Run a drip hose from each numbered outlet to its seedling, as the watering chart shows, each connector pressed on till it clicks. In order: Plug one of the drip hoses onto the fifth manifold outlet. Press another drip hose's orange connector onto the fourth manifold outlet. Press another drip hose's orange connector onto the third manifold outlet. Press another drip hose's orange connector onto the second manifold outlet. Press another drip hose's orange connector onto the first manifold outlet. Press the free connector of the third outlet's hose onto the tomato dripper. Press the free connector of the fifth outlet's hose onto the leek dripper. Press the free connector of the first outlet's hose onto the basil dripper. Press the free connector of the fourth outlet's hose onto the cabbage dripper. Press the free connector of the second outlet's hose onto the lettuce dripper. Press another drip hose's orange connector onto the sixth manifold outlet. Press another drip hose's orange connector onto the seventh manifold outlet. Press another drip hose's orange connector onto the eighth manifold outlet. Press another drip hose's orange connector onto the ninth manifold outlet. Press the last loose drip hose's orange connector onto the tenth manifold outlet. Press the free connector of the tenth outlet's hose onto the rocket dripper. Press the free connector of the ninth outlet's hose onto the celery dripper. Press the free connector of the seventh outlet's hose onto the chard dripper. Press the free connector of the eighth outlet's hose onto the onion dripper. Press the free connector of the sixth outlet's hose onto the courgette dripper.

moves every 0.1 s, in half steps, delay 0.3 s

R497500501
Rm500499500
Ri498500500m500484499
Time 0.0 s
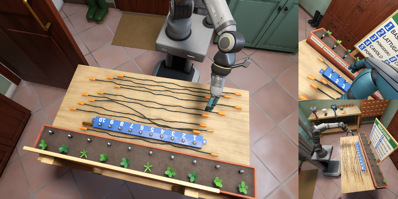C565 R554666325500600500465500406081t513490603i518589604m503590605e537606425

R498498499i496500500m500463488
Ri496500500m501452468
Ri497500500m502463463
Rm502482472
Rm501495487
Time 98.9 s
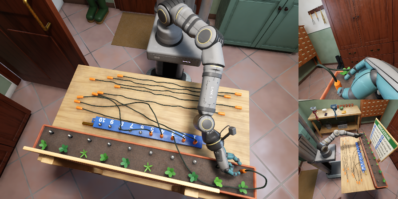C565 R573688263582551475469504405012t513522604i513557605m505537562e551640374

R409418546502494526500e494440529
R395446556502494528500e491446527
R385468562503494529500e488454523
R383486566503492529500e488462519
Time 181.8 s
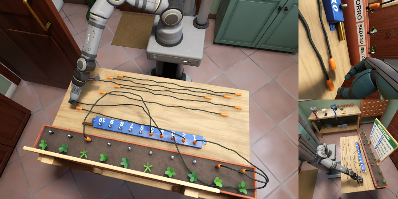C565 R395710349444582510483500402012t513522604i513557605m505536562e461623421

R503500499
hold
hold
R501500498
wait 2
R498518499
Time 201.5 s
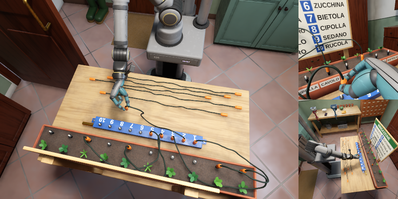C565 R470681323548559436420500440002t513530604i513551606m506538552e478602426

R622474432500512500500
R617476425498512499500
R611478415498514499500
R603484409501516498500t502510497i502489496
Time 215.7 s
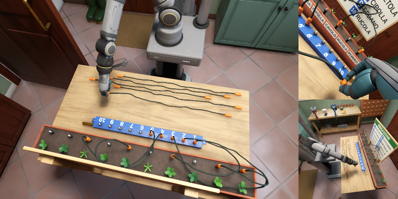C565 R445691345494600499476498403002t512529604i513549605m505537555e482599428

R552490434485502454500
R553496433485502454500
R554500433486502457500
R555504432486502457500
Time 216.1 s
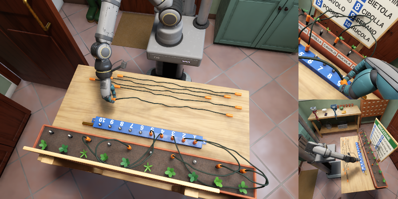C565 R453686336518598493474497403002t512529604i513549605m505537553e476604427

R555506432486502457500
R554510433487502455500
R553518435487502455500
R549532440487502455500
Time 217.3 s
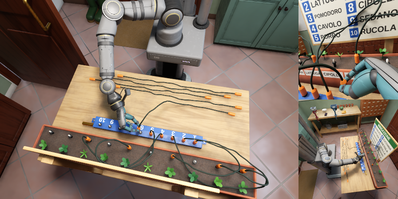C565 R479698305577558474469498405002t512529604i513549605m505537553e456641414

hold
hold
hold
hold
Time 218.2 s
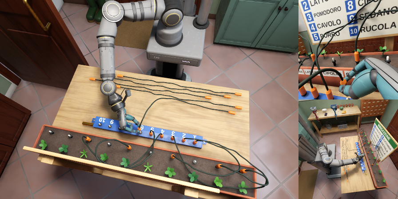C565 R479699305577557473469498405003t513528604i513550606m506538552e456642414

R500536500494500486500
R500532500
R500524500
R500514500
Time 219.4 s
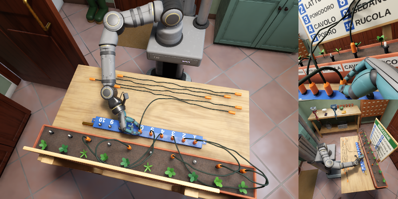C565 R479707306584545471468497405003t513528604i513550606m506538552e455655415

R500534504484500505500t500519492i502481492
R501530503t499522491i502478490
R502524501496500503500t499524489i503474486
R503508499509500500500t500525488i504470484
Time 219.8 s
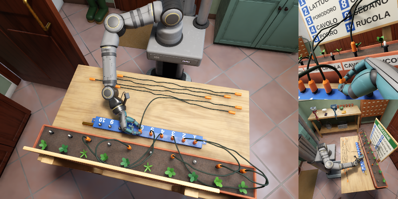C565 R479709306583544467469489406002t517529604i515550606m506538553e455660417

R502498496517500497500t499527485i505467481
R502498496515500497500
Rt500527485
R501502498i506468482
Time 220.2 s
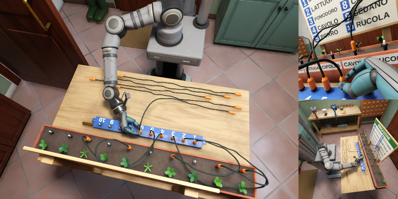C565 R479710306583544466469488406000t518532603i514551606m506538553e455664417

R501502498503500499500
hold
hold
Rt502522490i505475488
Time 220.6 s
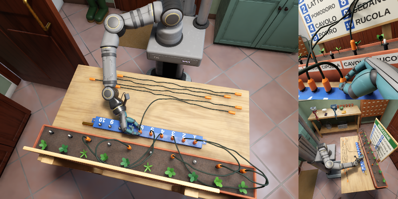C565 R479710306584545469469492405001t516531603i513551606m506538553e455660416

Rt500508497i501491497
Rt500499500i500501500
R500504500t500499500i500501500
Rt500499500i500502500
R500502500t500498500i500502500
Rt499495500i500505500m500500501
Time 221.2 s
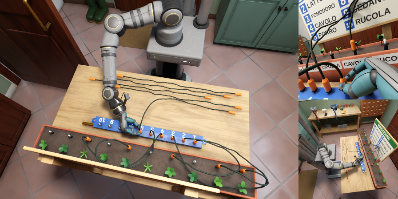C565 R479710306584545469469493405002t515530604i513552606m506538553e455659416

Rt498493500m500500502
Rt498495501i500502500m500499503
Rt498497501m500500505
Rm500500505
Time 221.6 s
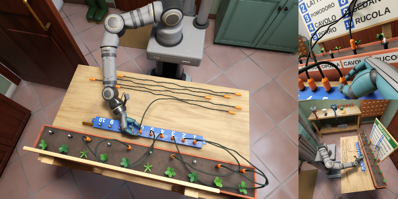C565 R479710306584545469469493405006t516527604i513555606m506538553e455660416

Rm500500503
R498498499m500500502
Rm500500502
R495496502
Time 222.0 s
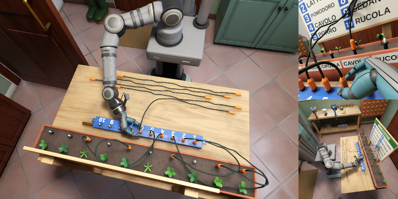C565 R479710306584545469469493405013t513522605i513557606m506538558e455659416

R472486510
R448470518m500500501
R431448525
R428428526m500499501
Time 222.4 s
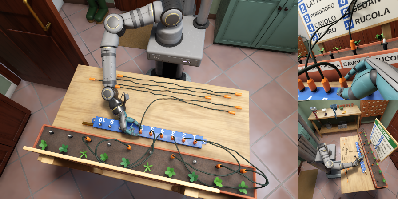C565 R479710306584545469469493405013t513522605i513557606m506537561e455659416

R439404523
R451384517
R461370514
R467372512
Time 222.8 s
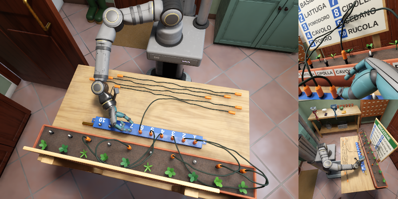C565 R467700310584545469468493405012t513522605i513557606m506537562e454654419

R478410509
R489452503
hold
hold
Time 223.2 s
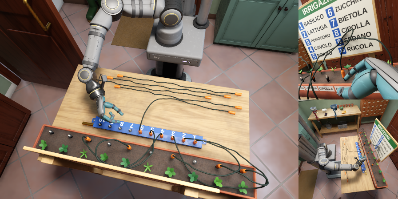C565 R461679313584545469468494405012t513522605i513557606m506537562e455641422

hold
hold
B495495500
B487485500
B478475500
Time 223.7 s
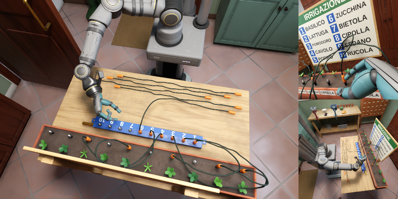C565 R460675313584545469469493405012t513522605i513557606m506537562e456637422

B471466499
B465459499
B460454499
B458452499
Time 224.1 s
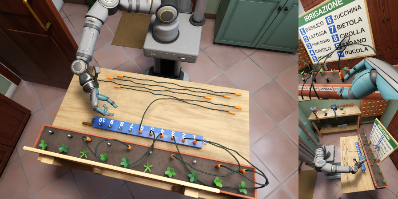C565 R454676321584545469469494405012t513522605i513557606m506537562e451638429

B459453499
B462456499
B467462500
B473469500
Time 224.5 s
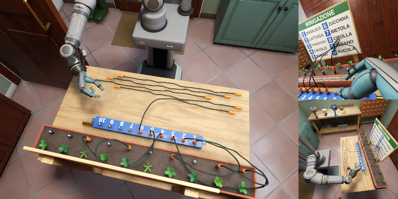C565 R438675342584545469468493405012t513522605i513557606m506537562e436638449

B482479500
B491489500
hold
hold
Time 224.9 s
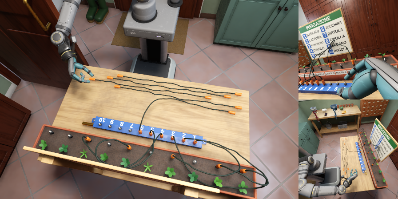C565 R425675358584545469468493405012t513522605i513557606m506537562e423638466

hold
hold
R512506504505500516500
R521512506510500530500
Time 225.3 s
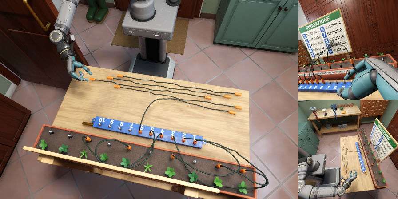C565 R425676359584545469468493405012t513522605i513557606m506537562e421638469

R531516509512498542500
R533518510513498545500
R533518510515498546500
R535520511515500546500
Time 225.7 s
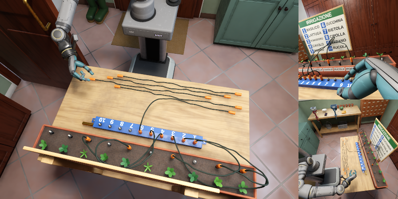C565 R427677360579554470469493405012t513522605i513557606m506537562e422634470

R535520511515500546500
R535520511515500546500
R533520510515498546500
R536522509515498546500
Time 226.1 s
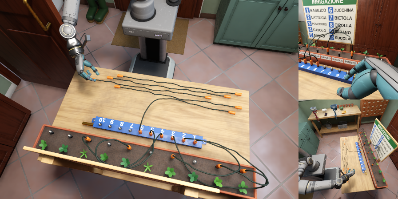C565 R432681362561576476471493404012t513522605i513557606m506537562e426623470

R536522509515498546500
R536522509515500546500
R535522511515500546500
R535522511515498546500
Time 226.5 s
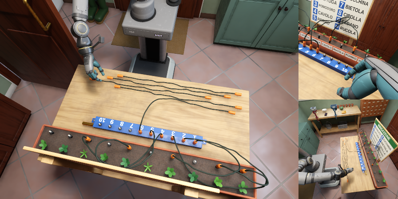C565 R437686364538591483474494404012t513522605i513557606m506537562e435611466

R531520509512498542500
R528518507511500539500
R524516506510500534500
R521512504509500531500
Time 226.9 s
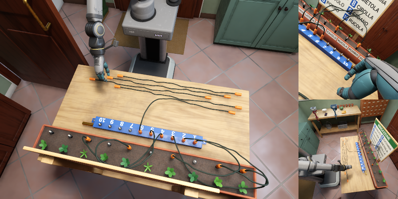C565 R442690367512599492476495403012t513522605i513557606m506537562e451600459

R520514506509500527500
R518514505507500526500
R517518506509500527500
R518522505510498530500
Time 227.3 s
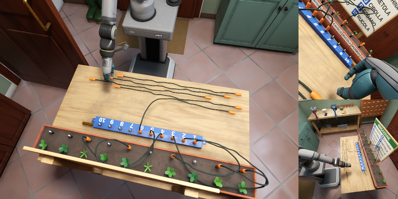C565 R446694368493600497477496403012t513522605i513557606m506537562e469595451

R518526505510498532500
R519534503512500538500
R519542503512500542500
R518554500512500547500
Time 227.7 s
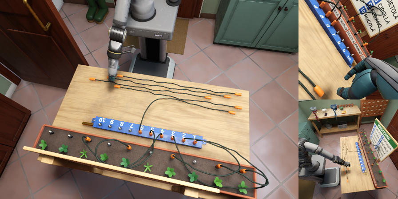C565 R449697369477597503478497402012t513522605i513557606m506537562e485596445

R513562500512498547500
R507550499509498536500
R503530499505498521500
hold
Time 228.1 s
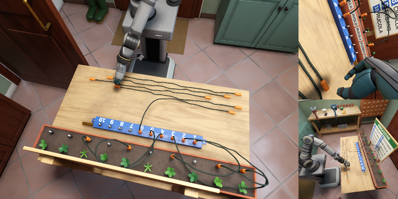C565 R451705370455589509479499402012t513522605i513557606m506537562e508606437

hold
hold
hold
hold
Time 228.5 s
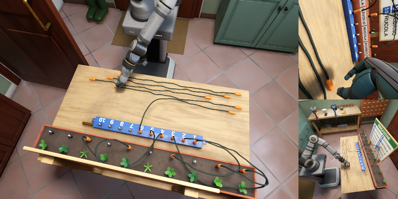C565 R452710370444582511480500402012t513522605i513557606m506537562e522620434

R497500501
R496500503
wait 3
R498520499500502500500t500502500i500498500
R497540496500504500500
R493548496
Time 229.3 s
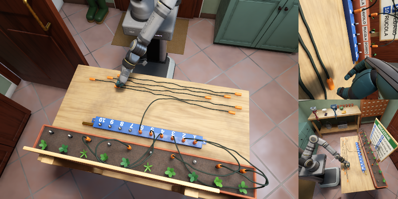C565 R452710370444582512480500402012t513522605i513557606m506537562e522620434

R490542497
R489530495t499500500
R491520491
R491510486
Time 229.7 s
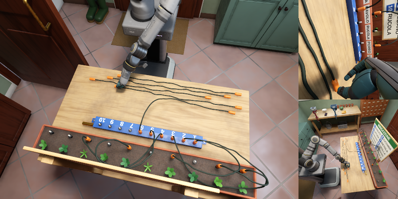C565 R451715370444582513478500402010t513524605i513555606m506537562e523624432

R494506486
R495508488
R496514494
Rt502502500
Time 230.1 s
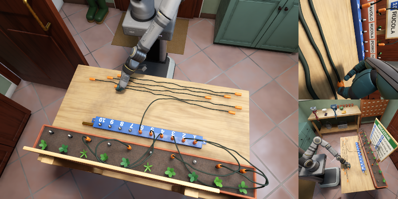C565 R450719369444582513478500403010t512524605i513555606m506537562e522628429

R496510498
hold
Ri500501500
hold
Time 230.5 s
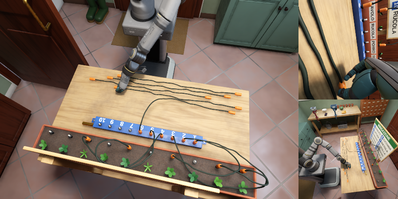C565 R450721367444582513478500402011t511522605i513554606m506537562e522629428

hold
Ri500502500
Rt502501499
hold
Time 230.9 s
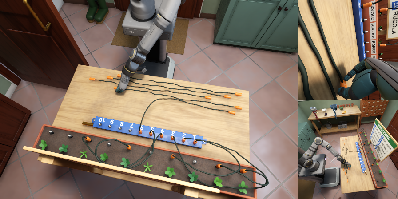C565 R450721367444582512478500402009t512523605i513554605m506537562e522629428

Rt501505499i500499500
Rt501505500i500497500
hold
R497502501t500503500i500496500
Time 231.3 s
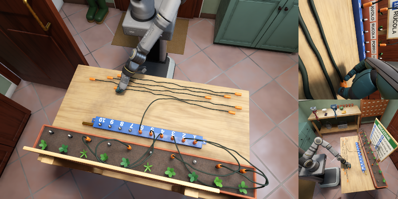C565 R450721367444582513478500402009t512523604i513554605m506537562e522629428

Rt501504500i501495500
Rt501504500
Rt501500500i500498500
Rt501507498i501491497m500500499
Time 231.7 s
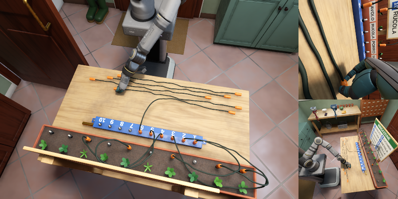C565 R450721367444582512478500402005t512527604i513553605m506537562e522629428

Rt502515494i503483493m500500497
Rt502521491i504478490
Rm500500497
Rm500500497
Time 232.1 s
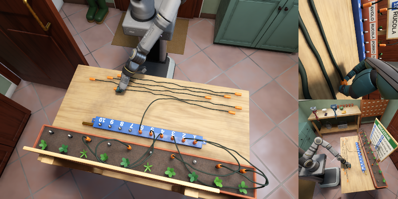C565 R450721367444582512478499402003t512528605i513552606m506537562e522629428

hold
Rm500500497
R500500500
R499478502499500497500
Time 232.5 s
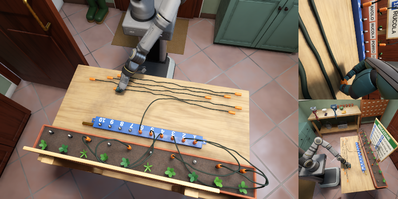C565 R449720367444582512478499403001t512530604i514551605m506537558e522629428

R500450500497502492500t504519493m500500498
R501424489494504481500t504516494i501482492m500500498
R503414477489506469500t504510497i500488496
R505418464485506463500t503508498i500491497m500501498
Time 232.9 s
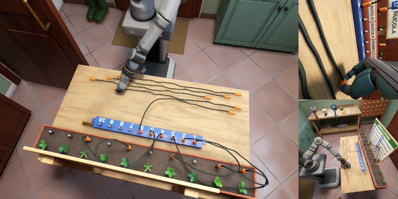C565 R449720367444582512478499403001t511530604i515550605m506537555e522628428

R506426458482506460500
R509434453482506460500
R508438450481506459500
R509440448481506459500t501512496i502489496
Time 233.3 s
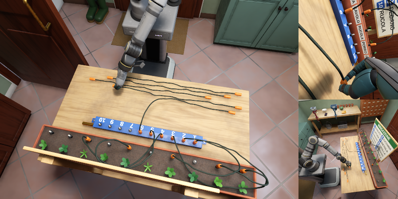C565 R451707364457590509475497403002t513529604i513550605m506537553e511612432

R509444448482506457500t501514495i502486495
R509450446482506457500t501516494i503484494
R511456443482508457500t501518493i503483493
R513464439482508457500t502520492i504481492
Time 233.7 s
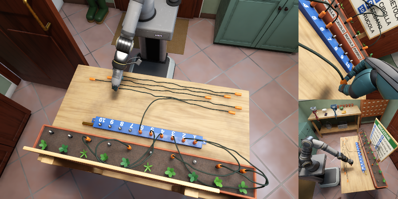C565 R453697355480598500470494405003t514529604i513550605m506538552e493602436

R514472438482506457500t502521491i503480491
R515480436482506457500i504480491
R517486432480506456500
R518494430480508456500
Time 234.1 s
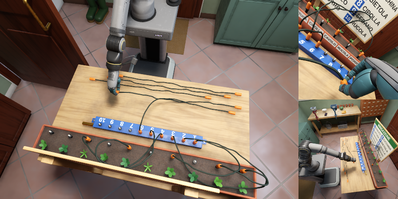C565 R456689345504599490464492407002t513529604i513550605m506538552e478600438

R517500428480508456500t505519492
R517506428482508457500
R519510429482506457500
R520516430482506457500
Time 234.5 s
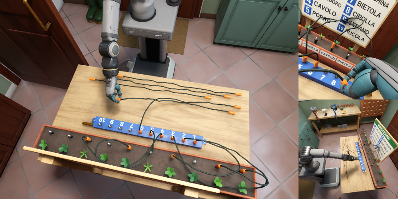C565 R459686335525595480460492409001t511530604i513550605m506538552e466605435

R519522431480508456500
R517536437480508456500
R514550442482508457500
R508566457484506465500
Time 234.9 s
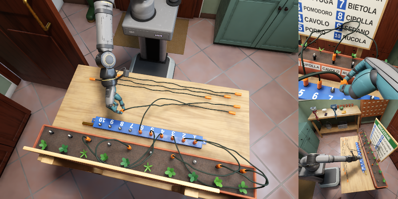C565 R463686321549581468453493412002t512530604i513550605m506538552e455616430

R507574472489506474500
R505558487493504483500
hold
Rt503514495i502486495
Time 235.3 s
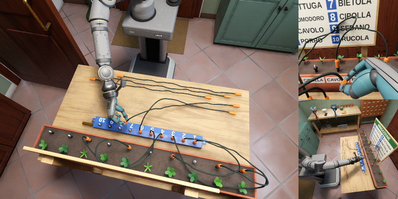C565 R466692310565563458449496414002t512530604i513550605m506538552e446635425

Rt502509497i501491497
hold
hold
hold
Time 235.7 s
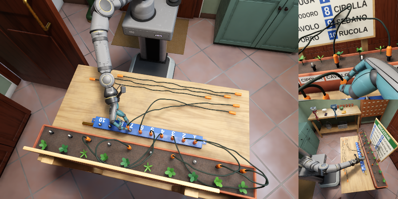C565 R467699308569557455447497415002t512530604i513550605m506538552e443645425

R502500501
R504500502
hold
hold
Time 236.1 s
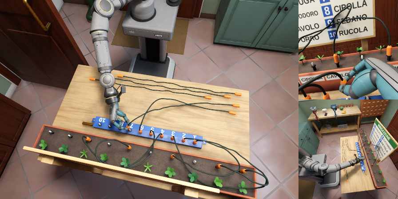C565 R467699308569557455447497415002t512529604i513551605m506538552e443645425

hold
hold
hold
hold
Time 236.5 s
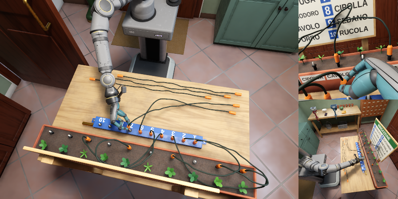C565 R468699309569557455447497415002t512529604i513551605m506538552e443645425

hold
hold
hold
hold
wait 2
